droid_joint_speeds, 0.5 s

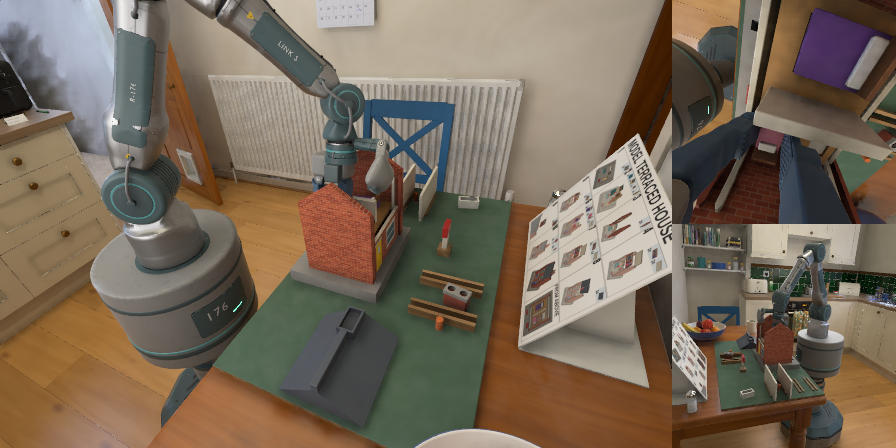R joints -40 17 121 -15 50 131, 375 224 898, 4 -23 -97, 99 16 0, 29. Torso joints 87. Base. Camera 774 -278 1341, -52 63 -57, 81 58 -9

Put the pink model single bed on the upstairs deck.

[0.00, 0.00, 0.00, 0.00, 0.00, -0.01, 0.51, 0.000, 0.000, 0.000, 0.000]
